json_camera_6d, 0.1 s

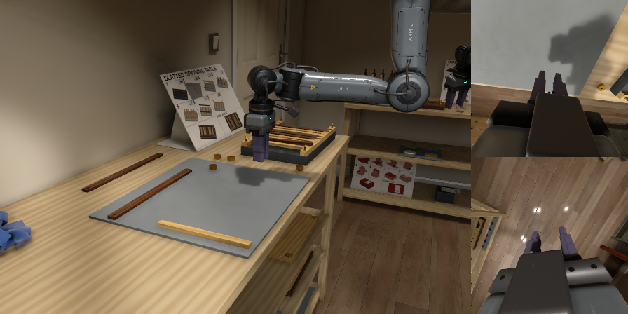R 855 -209 1621, 9 77 63, 96 -23 15, 40. L 69 -4 1150, 0 94 33, 44 -29 85, 19. Base. Camera 469, 0 -95 -32
{"right": {"position": [0.855, -0.209, 1.621], "rotation": [-0.266, -0.588, 0.764, 0.960, -0.235, 0.153], "gripper": 0.040}, "left": {"position": [0.069, -0.004, 1.150], "rotation": [-0.896, -0.146, 0.419, 0.444, -0.293, 0.847], "gripper": 0.019}, "base": [0.000, 0.000, 0.000]}

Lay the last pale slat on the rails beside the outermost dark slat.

{"right": {"position": [0.855, -0.209, 1.621], "rotation": [-0.266, -0.587, 0.764, 0.960, -0.235, 0.153], "gripper": 0.040}, "left": {"position": [0.048, 0.012, 1.104], "rotation": [-0.899, -0.149, 0.411, 0.437, -0.290, 0.851], "gripper": 0.019}, "base": [0.000, 0.000, 0.000]}
